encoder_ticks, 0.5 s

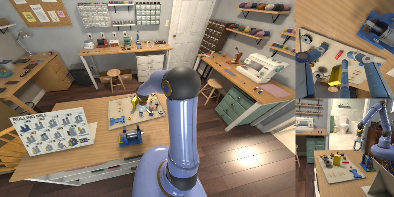R joints -3 20 13 118 -9 38 -67, 462 95 157, 8 0 -100, 3 100 0, 42, tips 0 -56 146, 14 7 147, -13 8 147. Torso joints 578. Base. Camera 19 137 784, 69 -12 -72, -17 -98 0
2015,2279,2193,3387,1948,2485,1288,42,0,-56,146,14,7,147,-13,8,147,578,0,0,2048

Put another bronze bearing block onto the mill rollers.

1988,2366,2079,3280,2020,2517,1628,42,0,-56,146,14,8,147,-14,8,147,578,0,0,2048
